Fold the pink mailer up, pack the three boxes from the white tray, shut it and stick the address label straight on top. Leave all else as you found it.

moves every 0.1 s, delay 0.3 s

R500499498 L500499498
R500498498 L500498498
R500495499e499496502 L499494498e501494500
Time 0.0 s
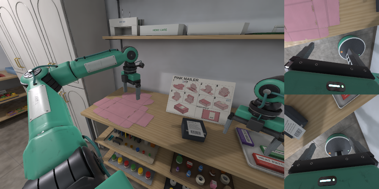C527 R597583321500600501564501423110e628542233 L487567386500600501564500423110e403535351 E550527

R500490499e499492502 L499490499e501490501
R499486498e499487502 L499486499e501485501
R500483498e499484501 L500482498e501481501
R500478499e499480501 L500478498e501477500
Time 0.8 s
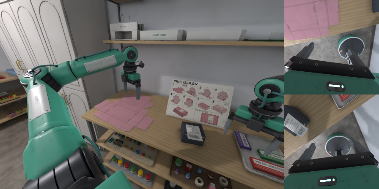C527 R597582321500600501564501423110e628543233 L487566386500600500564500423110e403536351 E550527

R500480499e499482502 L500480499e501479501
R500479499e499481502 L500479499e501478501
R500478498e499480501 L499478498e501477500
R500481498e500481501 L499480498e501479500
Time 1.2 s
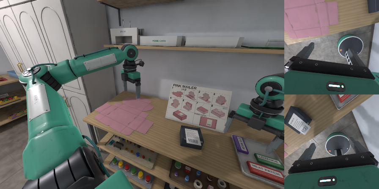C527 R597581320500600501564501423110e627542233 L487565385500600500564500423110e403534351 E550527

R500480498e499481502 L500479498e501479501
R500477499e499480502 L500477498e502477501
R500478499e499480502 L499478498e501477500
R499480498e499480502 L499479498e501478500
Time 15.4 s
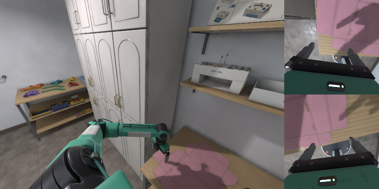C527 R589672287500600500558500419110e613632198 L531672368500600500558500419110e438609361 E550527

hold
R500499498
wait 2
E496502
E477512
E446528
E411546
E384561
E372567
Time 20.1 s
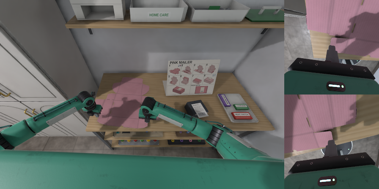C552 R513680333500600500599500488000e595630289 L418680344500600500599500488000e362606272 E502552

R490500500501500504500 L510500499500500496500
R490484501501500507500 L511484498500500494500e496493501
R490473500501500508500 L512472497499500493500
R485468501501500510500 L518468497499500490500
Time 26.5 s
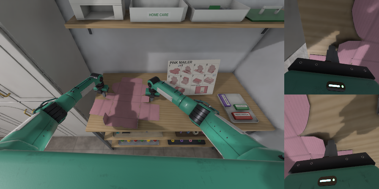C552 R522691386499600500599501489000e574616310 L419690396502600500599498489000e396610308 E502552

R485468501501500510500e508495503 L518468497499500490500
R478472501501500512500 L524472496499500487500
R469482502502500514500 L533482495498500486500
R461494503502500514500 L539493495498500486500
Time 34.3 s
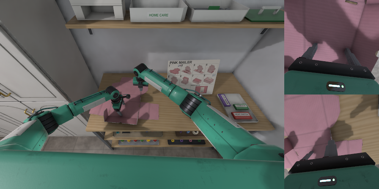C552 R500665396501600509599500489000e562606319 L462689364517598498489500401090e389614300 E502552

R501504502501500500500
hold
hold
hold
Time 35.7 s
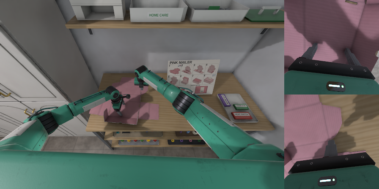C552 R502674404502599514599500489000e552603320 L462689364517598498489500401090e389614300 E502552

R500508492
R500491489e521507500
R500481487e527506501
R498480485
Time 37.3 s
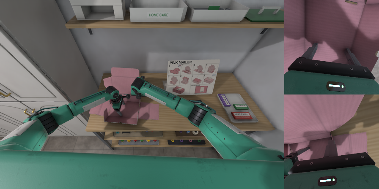C552 R497670378503596529599500489000e572616311 L462689364517598498489500401090e389614300 E502552

R501511502500500499500 L495472500500500502500
R501510501 L493459500500500503504
L491455500500500504500
L488455499501500505506
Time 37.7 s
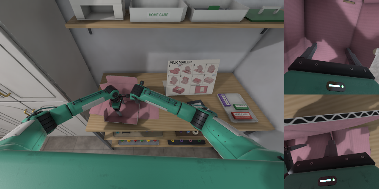C552 R497673373503594534599501489000e576620308 L461686363516599498489500401094e388613300 E502552

L479462494501500506500
L468473488500500506505
L460487483500500506500
L457498480500500506500
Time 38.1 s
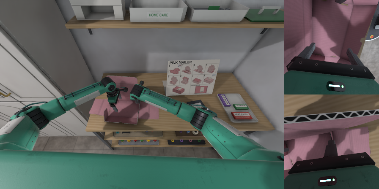C552 R497673373504594534599500489000e575620308 L456667363510599500489501401104e382606302 E502552

L459509477500500504500e473487477
L466516477500500502500
L480513485
hold
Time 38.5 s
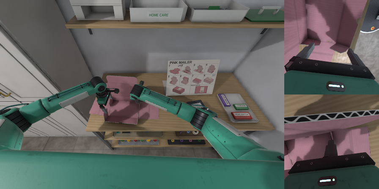C552 R497673373504594534599500489000e575620308 L439663356501600500490500401109e371600295 E502552

hold
hold
hold
hold
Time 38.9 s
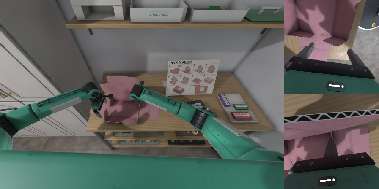C552 R497673373504594534599500489000e576619308 L432667351501600501490501401109e364597289 E502552

hold
L500501501
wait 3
L505515500
L508527501500499501492
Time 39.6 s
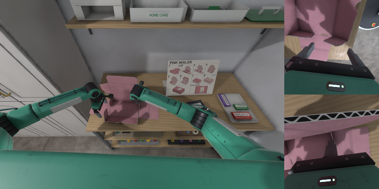C552 R497673373504594534599500489000e575619308 L431667351500600500490500401109e364597289 E502552

L507517505
L503498511500500500510
L502489519
L503490524
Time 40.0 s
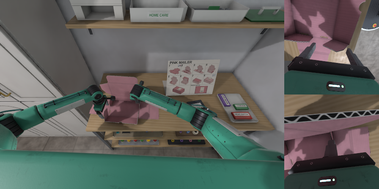C552 R497673373504594534599500489000e575619308 L433674351500600500490500400101e366600289 E502552

L503492526
L503495526
L503499525
L503502523501499500461
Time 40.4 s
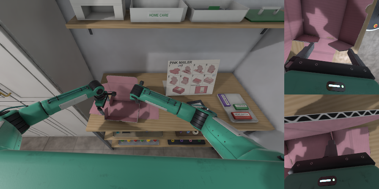C552 R497673373504594534599500489000e575620308 L434671360500600500490500400110e369600294 E502552

L502506515
L501510506501500500465
R499510500 L501513501
R496509501 L501513499
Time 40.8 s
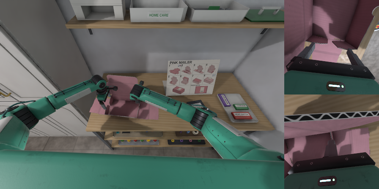C552 R497673373504594535599500489000e575620308 L435670369500600499491499400094e375601299 E502552

R495501501 L502513497
R498492499499500501500 L502512496
R516487491495500501500 L502511494
R536488480490499501500 L503510493
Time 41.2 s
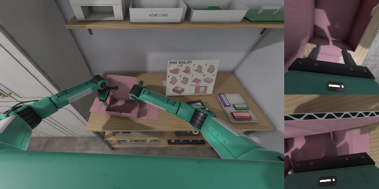C552 R496673374504594534599500489000e574620308 L435672371501600500491500400069e376602301 E502552

R547491475488499501500e542497492 L503511492
R549494476488499501500
R549501482488499501500
R549510487489500501500
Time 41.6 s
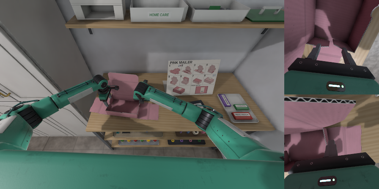C552 R505669367503597525599500490000e582619306 L437672370501600500490500400069e378602300 E502552

R548518491490500501500
R545523494491500500500
R538531496493500497500
R527536497495500495500e504502496
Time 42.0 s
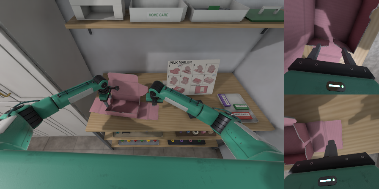C552 R526671360501600509600500491000e598619301 L437672370501600500490500400069e377602300 E502552

R514524498497500496500
R504508500
hold
hold
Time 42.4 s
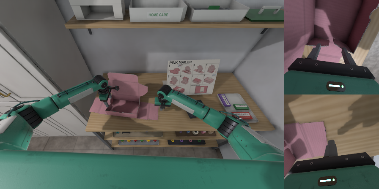C552 R540684359505600499599495491000e605619296 L437672370501600500490500400069e377602300 E502552

hold
hold
R499498499
hold
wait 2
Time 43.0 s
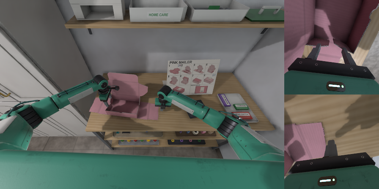C552 R540684359505600499599495491000e605619296 L437672370501600500491500400069e377602300 E502552

R498503497500503500500
R498508494500505500500
R498513495
R499515498
R498513499
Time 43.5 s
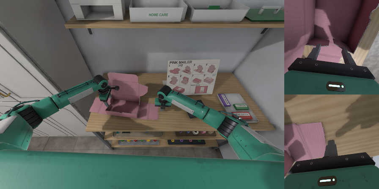C552 R540685358505600499599495489000e605620296 L437672370501600500491500400069e377602300 E502552

R496509500
R491505501
R487504501
R487500501501500504500
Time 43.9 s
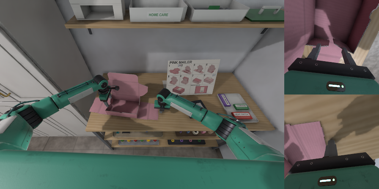C552 R539691357505600499599495486000e603622294 L437672370501600500491500400069e377602300 E502552

R492495500501500507500 L497511496
R497486500501500512500
R495476500502499518500
R492471500503499520500
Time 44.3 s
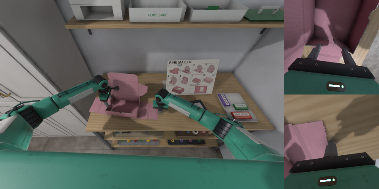C552 R536691358504600500599496486000e601623295 L437672371501600500490500400069e377602301 E502552

R488469501503500520500
R483472502503500520500
R478478503503500520500
R470495503502500520500e495509491
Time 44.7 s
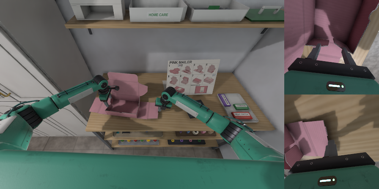C552 R535682358482598502597519487000e609622290 L437672370501600500491500400069e376602300 E502552

R464513504502500519500
R474531503501500512500
R488541501
R495531499501500501500
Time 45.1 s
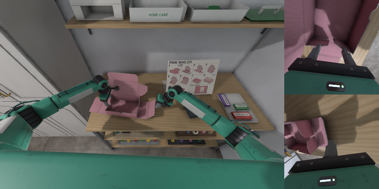C552 R526674360454589506588546488000e611624285 L437672370501600500491500400069e376602301 E502552

R494512499
R490487501
R486468502501501499520
R484462502504504498500
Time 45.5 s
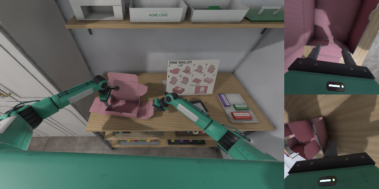C552 R520687360444583507582556489000e605630282 L437672370501600500491500400069e377602300 E502552

R484467502509506497537
R484479503511507497500
R484490505511508498513
R479495507511507497500
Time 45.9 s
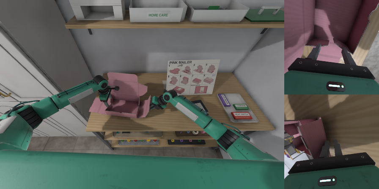C552 R515678361446583511583555489020e605629284 L437672370501600500491500400069e377602300 E502552

R475497507510506496500
R482498504506504497500
R493500501
hold
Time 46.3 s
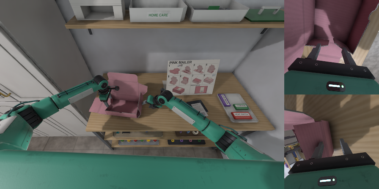C552 R508672363452582530584553489053e601631283 L437672370501600500491500400069e377602301 E502552

hold
R486500505502501494504e485499512 L497510496
R472499510505503489505e468500520 L496509496500500501497
R470501511506504487500 L495508497
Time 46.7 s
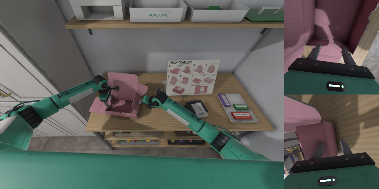C552 R503671364455582536585552488054e598633283 L437672370501600500491500400069e377602301 E502552

R477504508506503487500 L496507497
R484512505505503486500 L498507497
R490518504504502485495 L498507497
R495523503503501484500
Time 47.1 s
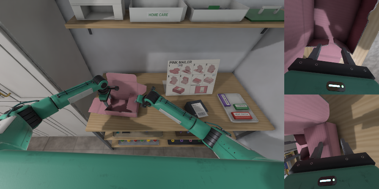C552 R495671368467584542590542488058e588633289 L436672370500600500491500400066e377602300 E502552

R499524502501501484490
R503523500499501484500
R505519499499500486491
R505511499499500489500
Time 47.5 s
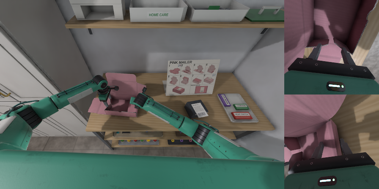C552 R491678370486587548597523488054e576633293 L436672370501600500491500400066e377602300 E502552

R506505499499500493488
R507500499
R511498499499500499490e507497503
R513497499499501499490e509497503
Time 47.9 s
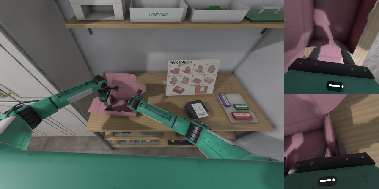C552 R492685370504588547599503487035e569632295 L436672370501600500491500400066e377602300 E502552

R512499499500501498490
R509499499500501498491
R505499500500500498493
R504499501500501499495
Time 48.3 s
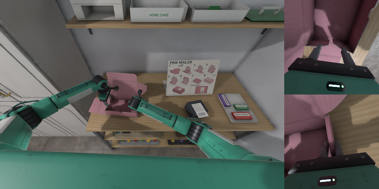C552 R494685369504588546599502487019e571631295 L437672370501600500491500400065e377602300 E502552

R503499501500501500495
R503500501500501500497
R503503501
R503508501
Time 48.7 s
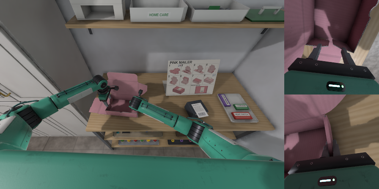C552 R496685369506588547599500487009e572631295 L436672370501600500491500400065e377602300 E502552

R503513501
R503518501
R503522501500501500507
R503525500
R503517500
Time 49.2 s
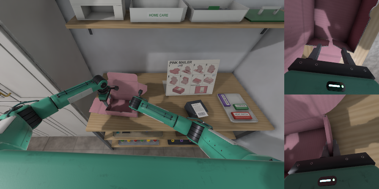C552 R495685370506588547599500488009e572631296 L436672371501600500491500400066e377602301 E502552

R503516501
hold
hold
hold
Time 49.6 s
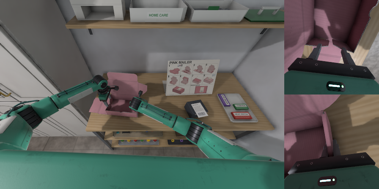C552 R495688370506589545599500488010e570632296 L436672371500600500491500400065e377602301 E502552

R503507501 L499502497
R503500501502501500490 L499495497
R503498502 L499487497
R503497501 L498480497501498500493
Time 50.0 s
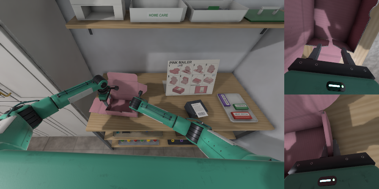C552 R495688370506589545599500488010e570632296 L436672371500600500491500400065e377602302 E502552

R509497497 L485484496500485500500
R516498496e514498499 L470492495500470500484
R520499496e518497499 L466499497500461501500
R520499497 L470502500500459501485
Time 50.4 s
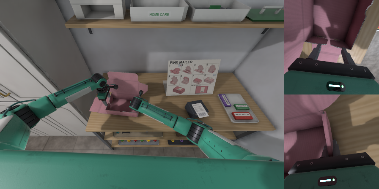C552 R497688369506589546599500487009e572632293 L436667369500600500492500400060e375600299 E502552

R520500497 L473504502500458500500
R519500497500500500508 L474505503500458500485e495501492
R512504498 L474512504501458501500e498503495
R505508499 L474521508501458503486
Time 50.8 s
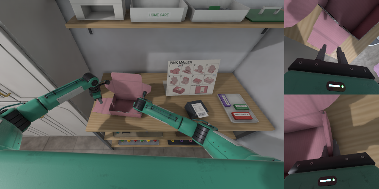C552 R504688368506588546599500487009e579632293 L423666369500600500542500409029e370599293 E502552

R501509499 L474535512501458504500
L478541515502461504500
L487529510502476503500
L496510504
